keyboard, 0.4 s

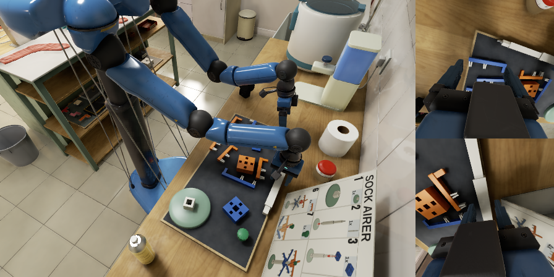R 268 753 441, 0 100 0, 87 0 -50, 44. L 326 694 696, 19 97 -14, -38 -6 -92, 94. Base. Camera 1832, 0 76 65, 100 0 0

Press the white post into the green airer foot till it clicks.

R> f27 w1
